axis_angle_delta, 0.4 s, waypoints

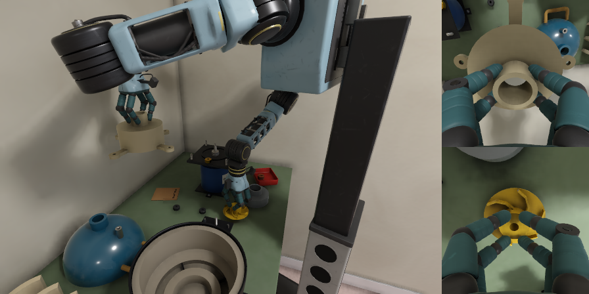R 214 62 64, 0 0 -100, -98 21 0, 9, tips 20 -13 128, 19 12 128, -19 11 128, -19 -14 129. L 466 245 396, 0 0 -100, -17 99 0, 30, tips 18 23 130, 19 -23 130, -19 -24 130, -19 24 130. Base. Camera -152 631 594, 56 -73 -40, -80 -61 -1

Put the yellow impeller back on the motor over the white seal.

right position: 3.8 0.4 12.5; rotation: 0.04 -0.01 -1.00 3.6; gripper: 0.0; thumb: -0.2 1.3 -0.6; index: 0.0 -2.3 -1.3; middle: 0.0 -2.3 -1.3; ring: 0.0 2.5 -1.4
left position: -0.1 0.0 0.2; rotation: 0.68 -0.73 0.01 0.1; gripper: 1.5; thumb: -0.1 -2.5 -1.1; index: 0.6 3.8 -2.1; middle: 0.6 4.0 -2.2; ring: 0.6 -4.0 -2.3
base: 0.0 0.0 0.0
